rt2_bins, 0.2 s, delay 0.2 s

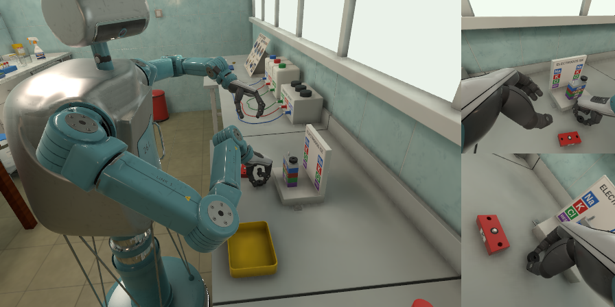R 471 14 15, 1 0 -100, 96 29 1, 9, tips 15 30 124, 16 64 125, 6 45 63. L 466 184 190, 0 -64 -76, -100 0 0, 43, tips 15 -18 124, 21 -75 126, 4 -76 125. Base. Camera 351 -695 561, 4 86 -51, 100 -8 -6

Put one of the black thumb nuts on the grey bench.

0 128 128 132 128 128 128 221 128 127 128 128 130 128 128 128 128 128 128 128 128 128 128 141 128 128 128 128 128 128 128 128 128 128 128 128
